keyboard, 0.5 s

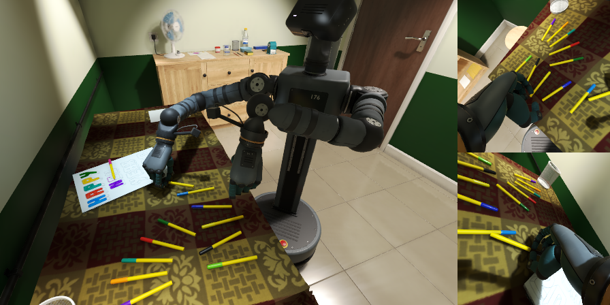R -209 504 522, 1 100 -3, -34 -3 -94, 0, tips 18 36 106, 20 54 108, 7 45 64, -10 42 57, -22 42 51. L 12 408 425, -18 91 38, 10 -36 93, 11, tips 18 -29 106, 18 -66 108, 6 -43 74, -10 -40 66, -21 -39 60. Camera 1266, 0 58 81, 100 -1 0

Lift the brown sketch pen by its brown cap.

R> d51 r44 s32 k10 q3 j4 ring 0 1 -1
